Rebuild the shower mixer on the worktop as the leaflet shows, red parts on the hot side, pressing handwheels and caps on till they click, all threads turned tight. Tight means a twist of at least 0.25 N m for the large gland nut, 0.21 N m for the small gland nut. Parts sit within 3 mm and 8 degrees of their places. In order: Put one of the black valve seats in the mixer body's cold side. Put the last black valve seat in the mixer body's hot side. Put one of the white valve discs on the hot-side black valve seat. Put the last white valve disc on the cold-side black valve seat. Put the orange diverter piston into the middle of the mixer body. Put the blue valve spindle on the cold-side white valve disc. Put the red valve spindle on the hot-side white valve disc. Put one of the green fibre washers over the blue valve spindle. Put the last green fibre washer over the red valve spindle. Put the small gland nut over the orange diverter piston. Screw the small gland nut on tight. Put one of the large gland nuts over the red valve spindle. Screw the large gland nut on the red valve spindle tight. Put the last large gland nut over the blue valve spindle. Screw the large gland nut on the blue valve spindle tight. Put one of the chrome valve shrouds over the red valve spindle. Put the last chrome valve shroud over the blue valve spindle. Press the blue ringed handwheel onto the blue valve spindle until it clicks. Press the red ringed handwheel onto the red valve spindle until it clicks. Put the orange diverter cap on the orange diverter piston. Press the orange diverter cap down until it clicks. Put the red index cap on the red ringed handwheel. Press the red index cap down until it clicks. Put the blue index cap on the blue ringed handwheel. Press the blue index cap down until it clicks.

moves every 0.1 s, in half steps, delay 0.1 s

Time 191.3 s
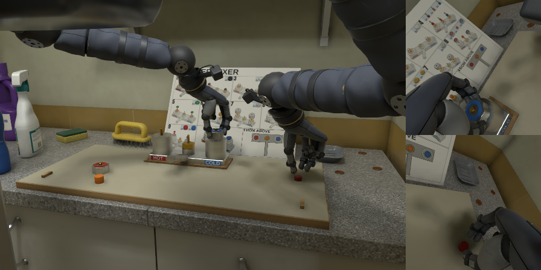C515 R559568439500600501583499556019t516532622i523566625m506566624r490540565l479539558e569508351 L511554472501600501429502430033t516478624i525431625m507430624r490457556l478458551e419485434

Rt499492502 L496536499
hold
hold
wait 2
R505504509
hold
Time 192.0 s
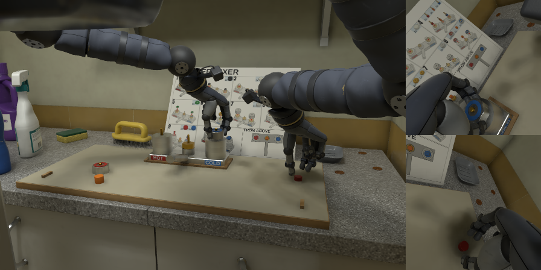C515 R559568440500600501583499556032t515523625i523570625m506570625r490540566l479539560e569508351 L512554472501600501429502430032t516479624i525431625m506430624r490457556l478458551e419486433

R504504507
hold
hold
hold
L496520499t501479495i498509498m500509498
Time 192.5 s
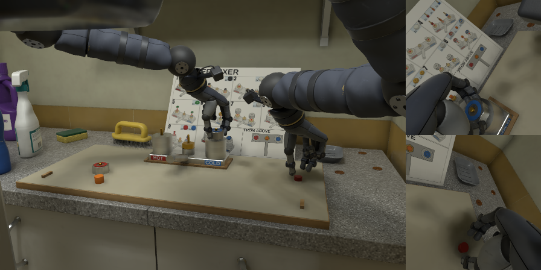C515 R560568440500600501583499556032t515523625i523570625m506570625r490540566l479539560e569508351 L512554472501600501429502430032t516479624i525431625m506430624r490457556l478458551e419486433

R502504506 L496504499t500498500i500501500m500501500
L496498499t500502500i500499500m500499500e496492506
L496494499t500502500i500498500m500498500
Lt500503500i500497500m500497500
L499492498t500506500i500493500m500493500r500501502l500501501
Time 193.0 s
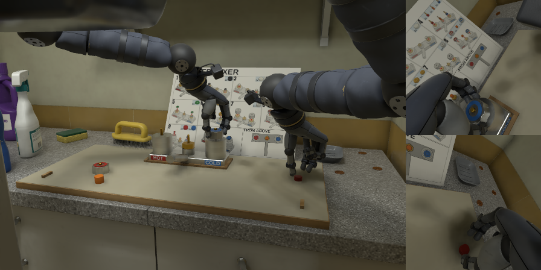C515 R560569441500600500583500556032t515523625i523570625m506570625r490540566l479539560e569508351 L511553472500600500429500430038t516481624i525428625m506427624r490457556l478458551e418484434

L499482498500498500500t499508500i499488500m500488501r500502504l501502503
L496468499500496500500i499491500r500503505l501503504
L473460496500492500500t499502500i499496500m500497501r500501506l501501505
L449460492500488500500
L423482486500486500500r500500504l500500503
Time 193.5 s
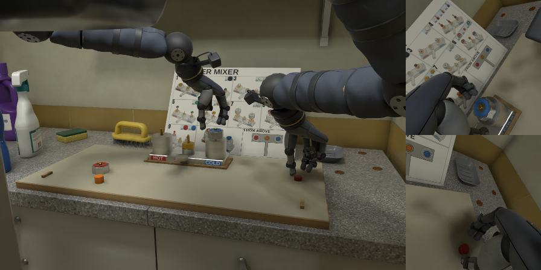C515 R560569441500600501583500556032t515523625i523570625m506570625r490540566l479539560e569508351 L507546471500600500432500426057t515489624i524417625m507416625r490460562l479461557e414482436

L406510484500486500500e416504497
L401526483500486500500r500500502l500500502e412508490
L403528482500488500500e414510483
L403528482498488501500
L403528482499486503500
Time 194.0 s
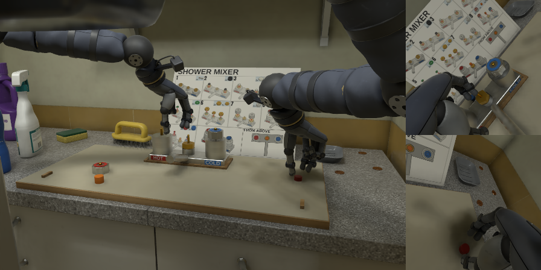C515 R560569441500600501583500556032t515523625i523570625m506570625r490540566l479539560e569508351 L482549467501600501442501418056t515489624i524417625m506417626r490460566l478461560e391484434

L403528482501486502500
L403526482500488500500
L401526483498488501500e423494465
L401526483498486501500e426490464
L403528482500486500500e431490460
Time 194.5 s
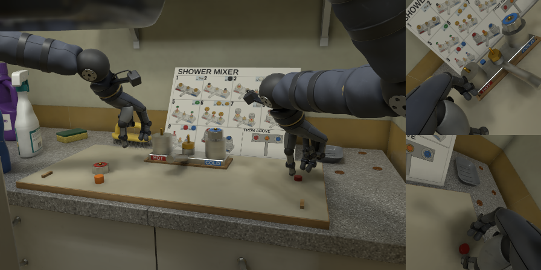C515 R560569441500600501583500556032t515523625i523570625m506570625r490540566l479539560e569508351 L455556462500600500453500412056t515489624i524417625m506417626r490459566l478461560e369485425

L408530483500486500500
L428532487500488500500
L451530491500488500500
L475522496500490500500
L494514500
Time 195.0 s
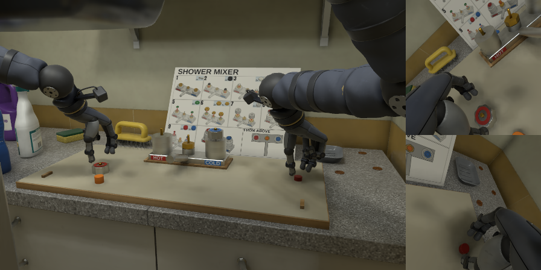C515 R560568441500600501583499556032t515523625i523570625m506570625r490540566l479539560e569508351 L435564458500600500464500407056t515489624i524417625m506417626r490459566l478461560e355484415

L500508500
L500502500
hold
hold
L500508500t500495500i500505500m500505500
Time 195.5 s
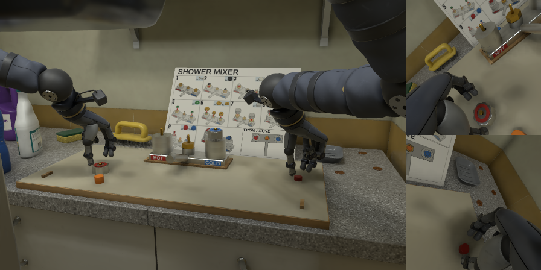C515 R560569441500600501583500556032t515523625i523570625m506570625r490540566l479539560e569508351 L435565458500600500465500406056t515489624i524417625m506417626r490459566l478461560e355485414

L501516502
L502524499t500495500i500505500m500505500
L500528500t500496500i500505500m500505500
L500522500t500496500i500505500m500505500
L500512500t500496500i500505500m500506500
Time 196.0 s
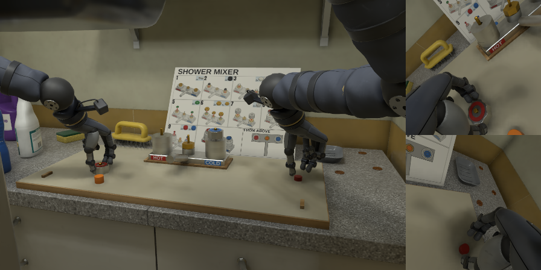C515 R560569441500600501583500556032t515523625i523570625m506570625r490540566l479539560e569508351 L435571458500600500465500406043t515483624i524425625m506425626r490459566l478461560e356487414

Lt500501500i500505500m500506500
L500502500499500503500t500500499i499500500m500501500
Lt501485497i499505499m500505498r500500499l501500499
L499500498500500500500t503470492i499511497m499510495r500500497l501500497
Lt503463488i498518495m499516493
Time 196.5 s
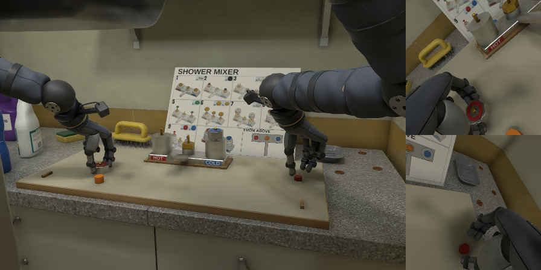C515 R560569441500600501583500556032t515523625i523570625m506570625r490540566l479539560e569508351 L435572458499600500465500406036t515480624i524428625m506429625r490459565l479461559e357488414

L500498500t503466489r500500497l501500497
L501488502t502469490m500517494r500500497
L503476503t501477494i499514497m500513496l500500498
L513464508500498500500r500500497l500500498e503482516
L527454516l500500498
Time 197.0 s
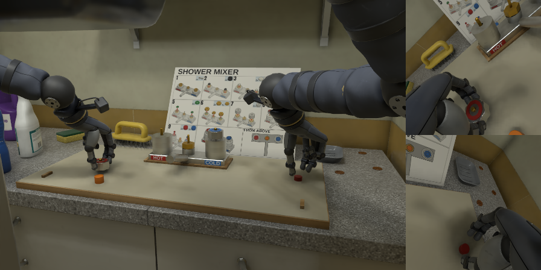C515 R560569441500600501583500556032t515523625i523570625m506570625r490540566l479539560e569508351 L435569459500600500466500406034t515478624i524429625m506429625r490460561l479461555e356487414

L546450529500498500500t502472492i498515496m500515495r500499497l500499498
L563452542t502469490i497516495m500516494l500499498
L572454550500498500500t503465488i497518495m500518494r500499498
L574456551500496500500l500499499
L576456550r499499499l500499499
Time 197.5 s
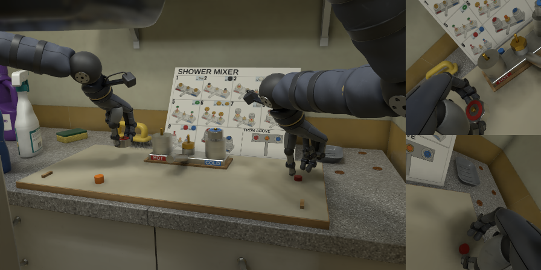C515 R560569441500600501583500556032t515523625i523570625m506570625r490540566l479539560e569508351 L451556469500600500467500405034t515478624i524429625m506430625r490459557l479460552e366485423

L574458551500498500500m499517493e574488543
L569462548
L563468542500498500500r500499499
L551482531
L536496524502498499500
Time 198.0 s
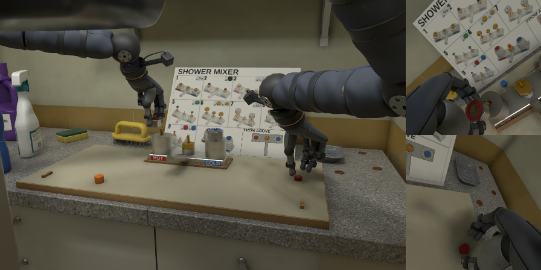C515 R560569441500600501583500556032t515523625i523570625m506570625r490540566l479539560e569508351 L470546482500600499469499405034t515478624i524429625m506430625r490458556l478459551e384483433

L517504513502498499500
L506506504
hold
L497502499
hold
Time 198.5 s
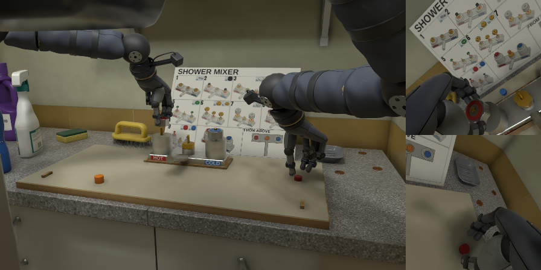C515 R560569441500600501583500556032t515523625i523570625m506570625r490540566l479539560e569508351 L473547484500600500470500405034t515478624i524429625m506430625r490457556l478459551e391483434

hold
L499502496
L498504494
L499508496
L500514500
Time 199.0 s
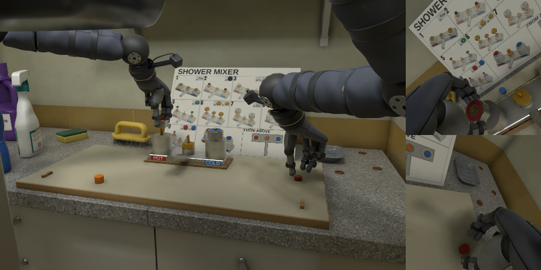C515 R560569441500600501583500556032t515523625i523570625m506570625r490540566l479539560e569508351 L473548483500600500470500405034t515478624i524429625m506430625r490457556l478459551e390484434

L500520500
L499520498
L499516498
L499512498
L499516498
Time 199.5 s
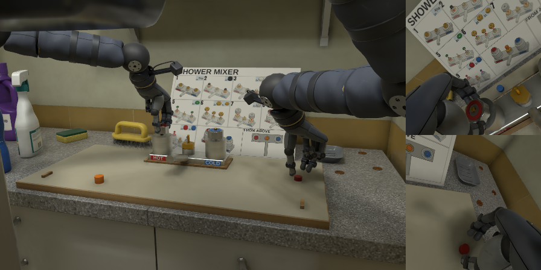C515 R560569441500600501583500556032t515523625i523570625m506570625r490540566l479539560e569508351 L473553484500600500470500405034t515478624i524429625m506430625r490457556l478459551e391486433

L499524498
L499532498
L499538498e509510497
L497538499e506506498
hold
